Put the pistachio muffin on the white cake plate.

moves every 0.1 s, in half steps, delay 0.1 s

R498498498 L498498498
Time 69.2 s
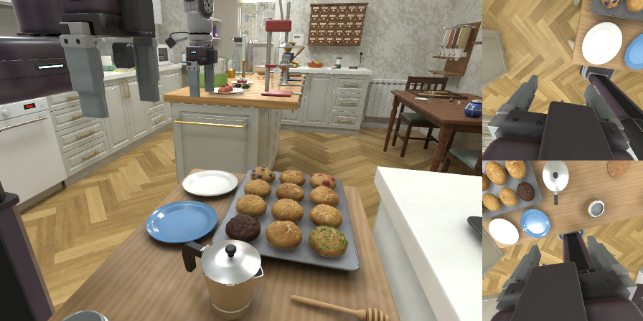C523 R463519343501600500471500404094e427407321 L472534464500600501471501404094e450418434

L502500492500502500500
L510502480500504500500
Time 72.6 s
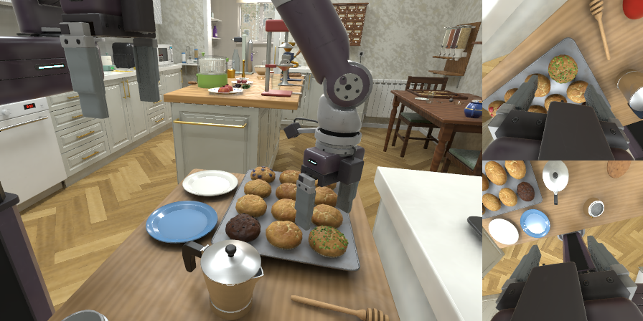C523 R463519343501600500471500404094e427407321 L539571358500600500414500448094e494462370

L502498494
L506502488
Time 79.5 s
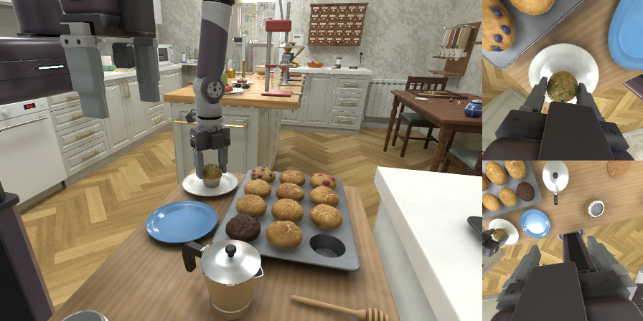C523 R463519343501600500471500404094e427407321 L481583424500600501415500448077e482456424

hold
L498496498
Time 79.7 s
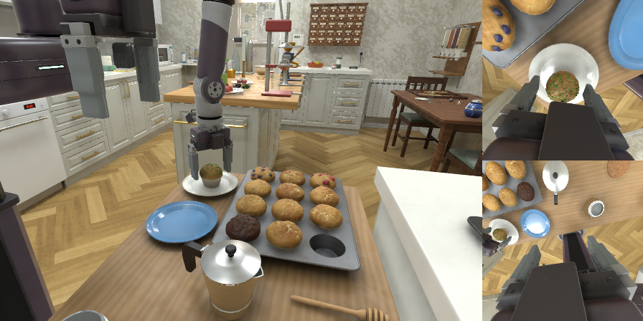C523 R463519343501600500471500404094e427407321 L481583424500600501415500448088e482456424

L498486498
L498470498500500500504
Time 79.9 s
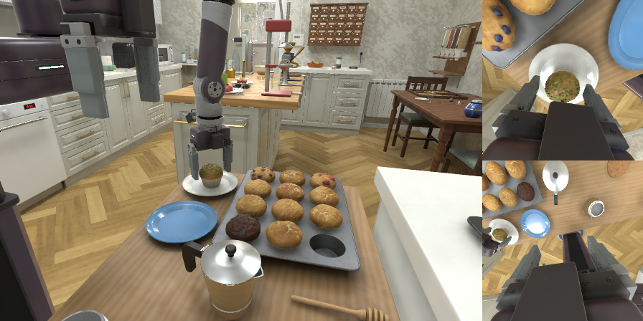C523 R464519343500600500471500404094e427407321 L481582424500600501415500448088e482455424

L498442498
L498418498
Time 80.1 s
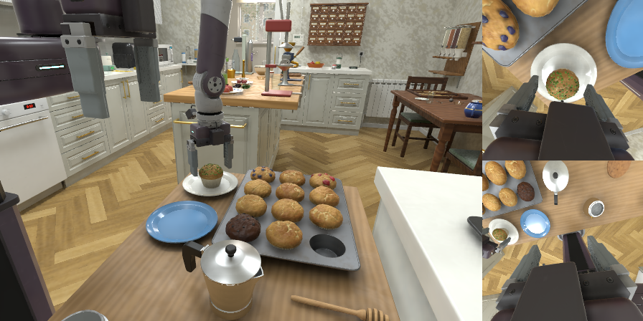C523 R464519343500600500471500404094e427407321 L481577424500600501415501448092e480449423

L496406498
L496410500
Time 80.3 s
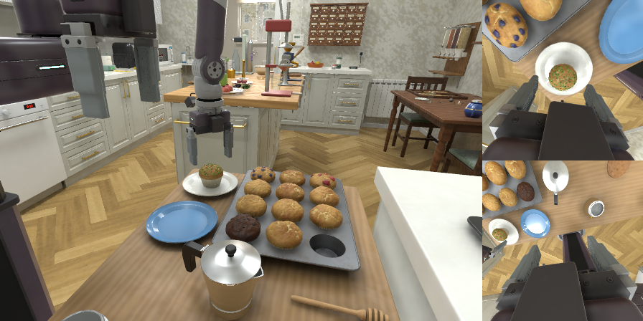C523 R464519343500600500471500404094e427407321 L481567424501600501415501448092e477440421

Re500498500 L498432500e464438484
L498456498e470462486
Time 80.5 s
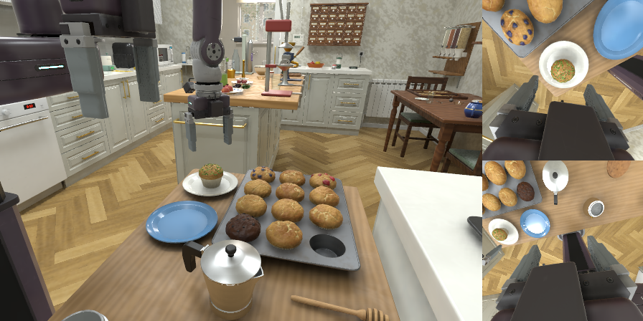C523 R463519343501600500471500404094e427407321 L481559424501600501415501448092e473433420

Re500498500 L498478498e482484490
hold
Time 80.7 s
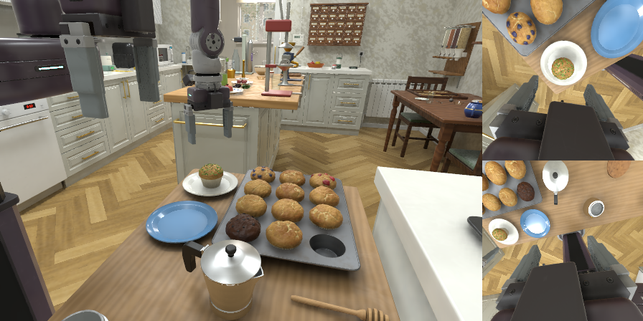C523 R463519343501600500471500404094e427407321 L481557424501600500415501448092e471430419

hold
L496498498500500500500
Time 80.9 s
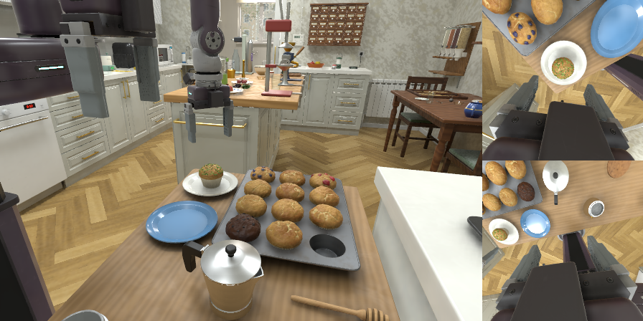C523 R463519343501600500471500404094e427407321 L481557424500600500415500448092e471430418

hold
hold
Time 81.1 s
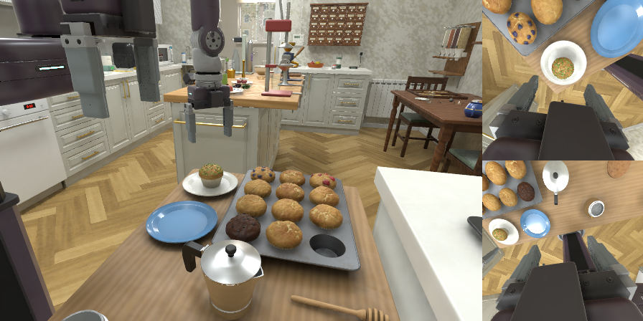C523 R464519343501600500471500404094e427407321 L481556424501600500415501448092e471430418

hold
hold
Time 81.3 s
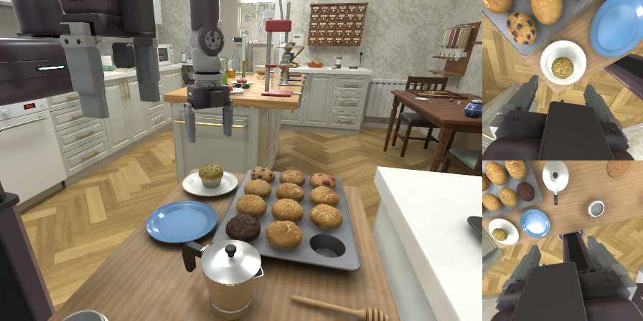C523 R463519343501600500471500404094e427407321 L481556424501600500415501448092e471430418

hold
hold
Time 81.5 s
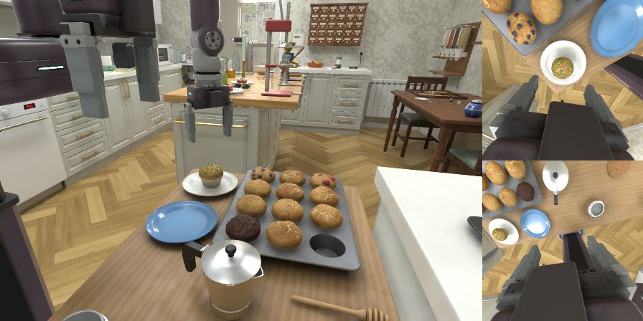C523 R463519343501600500471500404094e427407321 L481556424501600500415501448092e471430418

hold
hold
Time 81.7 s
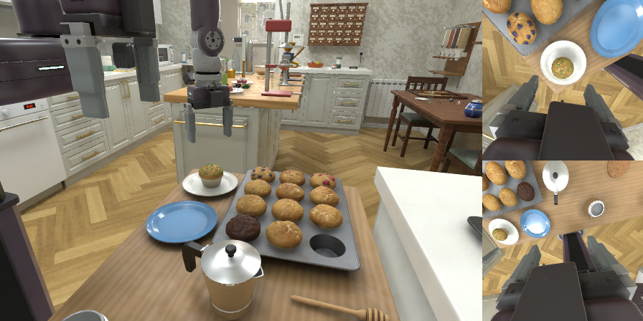C523 R463519343501600500471500404094e427407321 L481556424501600500415501448092e471430418

hold
hold
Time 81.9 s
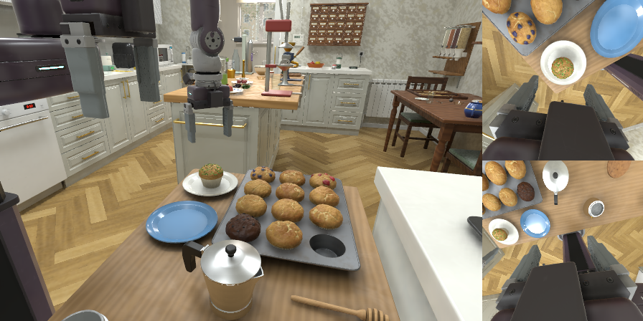C523 R463519343501600500471500404094e427407321 L481556424501600500415501448092e471430418

done
